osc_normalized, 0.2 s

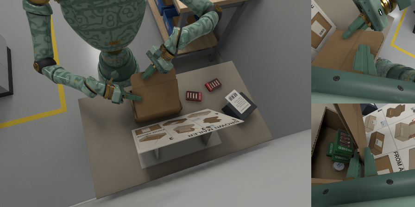R 501 29 146, 34 87 -35, 71 1 71, 6. L 445 76 229, 20 -69 -70, -96 -27 0, 0. Base. Camera 833 -51 946, -33 17 -93, 31 95 6

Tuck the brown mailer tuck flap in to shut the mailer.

[-0.012, -0.002, -0.015, 0.003, -0.044, 0.002, 1.00, -0.083, 0.004, -0.105, -0.078, -0.028, 0.093, 1.00, 0.000, 0.000, 0.000]
